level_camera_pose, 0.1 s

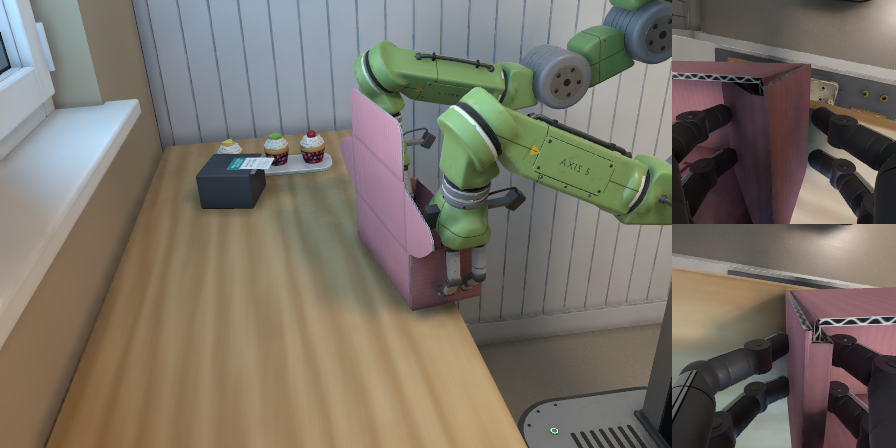R 64 491 982, 1 100 -5, 29 -5 -96, 3, tips 18 -1 142, 18 18 141, -18 18 141, -18 -1 142. L 131 475 747, -7 95 30, 23 31 -92, 57, tips 18 27 147, 18 -46 147, -18 -44 147, -18 28 147. Base. Camera 1326, -3 46 89, 100 6 0
R516623495501600495529495404003t500500500i500500500m500500500r500500500 L533619437493595530523531408057t500500500i500500500m500500500r500500500 B500500500

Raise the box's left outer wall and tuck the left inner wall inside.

R516624495501600495529495404000t500516490i500479492m500477490r500526482 L533620437494597525526526407052t500494500i500500499m500501499r500494500
